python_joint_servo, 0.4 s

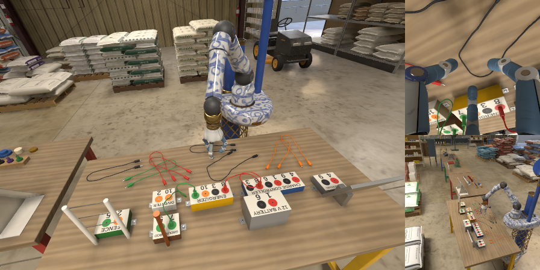R joints 49 36 17 108 -16 39 -58, 423 -260 112, 0 0 -100, 82 58 0, 53, tips 0 -34 147, 30 17 147, -30 17 146. Torso joints 582. Base. Camera 1080 -382 714, -80 9 -60, 15 99 -6
arm.servo_j([0.858, 0.626, 0.300, 1.881, -0.279, 0.680, -1.006])
arm.gripper.move(0.053)
arm.move_thumb(0.000, -0.034, 0.147)
arm.move_index(0.030, 0.017, 0.147)
arm.move_middle(-0.030, 0.017, 0.146)
torso.move(0.582)
base.move(0.000, 0.000, 0.000)

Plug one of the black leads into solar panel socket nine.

arm.servo_j([0.856, 0.636, 0.299, 1.867, -0.227, 0.713, -0.951])
arm.gripper.move(0.043)
arm.move_thumb(0.000, -0.027, 0.147)
arm.move_index(0.024, 0.013, 0.147)
arm.move_middle(-0.024, 0.014, 0.146)
